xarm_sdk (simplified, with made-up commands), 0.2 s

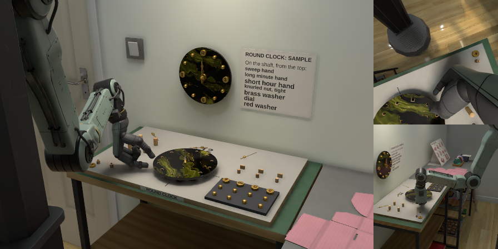R 559 -51 909, 20 -79 -58, -14 57 -81, 9, tips 20 37 148, 21 77 150, 8 52 88, -14 49 79. Base. Camera -572 -467 1517, 90 22 -38, 23 -97 -2
arm.set_servo_cartesian([558.5, -50.9, 908.7, -125.8, 0.1, -165.8])
arm.set_gripper_position(63)
arm.move_thumb(19.7, 36.7, 148.4)
arm.move_index(20.6, 76.6, 150.4)
arm.move_middle(8.3, 52.2, 88.0)
arm.move_ring(-13.8, 48.6, 79.0)
base.move(0.0, 0.0, 0.0)

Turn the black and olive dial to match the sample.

arm.set_servo_cartesian([558.5, -47.1, 931.6, -125.9, 0.1, -166.0])
arm.set_gripper_position(68)
arm.move_thumb(19.5, 36.4, 148.4)
arm.move_index(20.4, 76.1, 150.4)
arm.move_middle(8.3, 52.3, 88.3)
arm.move_ring(-13.8, 48.6, 79.2)
